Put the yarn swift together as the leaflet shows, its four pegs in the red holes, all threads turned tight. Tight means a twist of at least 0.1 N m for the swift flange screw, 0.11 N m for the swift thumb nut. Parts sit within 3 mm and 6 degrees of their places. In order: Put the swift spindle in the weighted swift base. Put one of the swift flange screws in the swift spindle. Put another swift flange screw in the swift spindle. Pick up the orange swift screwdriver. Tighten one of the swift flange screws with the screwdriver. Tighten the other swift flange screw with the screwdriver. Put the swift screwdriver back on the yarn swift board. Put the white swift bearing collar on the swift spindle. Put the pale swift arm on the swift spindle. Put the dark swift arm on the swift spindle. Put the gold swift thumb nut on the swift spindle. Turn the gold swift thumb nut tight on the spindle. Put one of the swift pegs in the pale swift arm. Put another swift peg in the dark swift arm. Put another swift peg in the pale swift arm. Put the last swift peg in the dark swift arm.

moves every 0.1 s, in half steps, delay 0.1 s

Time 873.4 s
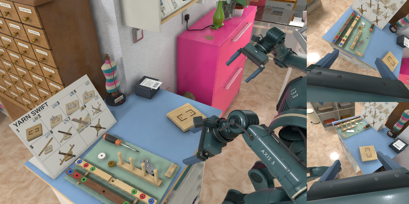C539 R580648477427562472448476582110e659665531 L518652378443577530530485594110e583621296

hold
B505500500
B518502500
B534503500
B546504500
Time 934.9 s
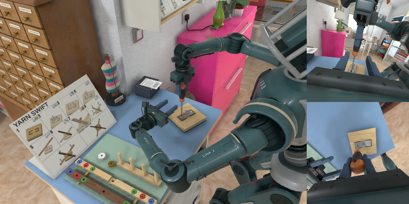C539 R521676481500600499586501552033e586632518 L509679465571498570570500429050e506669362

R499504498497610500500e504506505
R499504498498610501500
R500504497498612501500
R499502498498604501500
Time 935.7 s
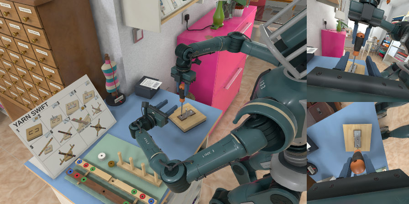C539 R521675480498600499573501432033e586631518 L509679465571498570570500429050e506669362

R500500503500392500500
R498500501500388500500
R498498501501390502500
R498498501501390502500
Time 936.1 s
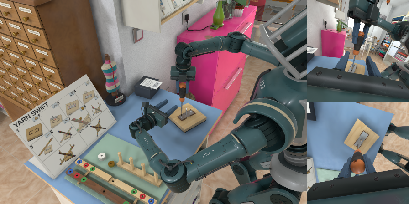C539 R521674480499600498600501507033e586632518 L509679465571498570570500429050e506669362

R498500501501390502500
R497500500500388500500
R497500500500390500500
R497500500500390500500
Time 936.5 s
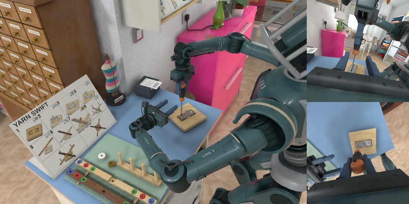C539 R521674480500600498564501577033e586632517 L509679465571498570570500429050e506669362

R497500500501390502500
R499500498501388502500
R500500497500388500500
R499500496500390500500
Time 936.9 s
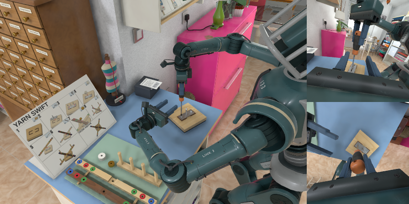C539 R520674480501600499487501599033e585633516 L509679465571498570570500429050e506669362

R499500498500390500500
R499498498500388500500
R500498497500390500500
R500500497501390502500
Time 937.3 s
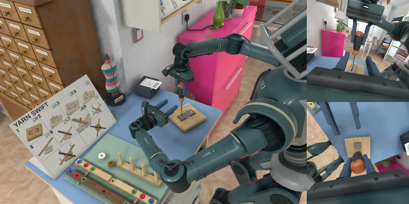C539 R520674480501600500419501559033e584633516 L509679465571498570570500429050e506669362

R502500499501388502500
R503500500500390500500
R503500500500388500500
R502500499502390499500
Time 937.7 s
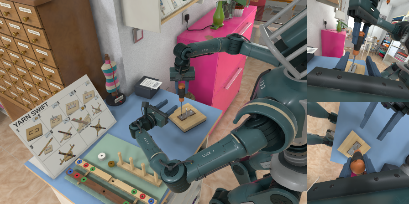C539 R520674479500600501402500482033e585633516 L509679465571498570570500429050e506669362

R502500499502388499500
R502500499500396500500
R503500500500436500500
R501498502500476500500
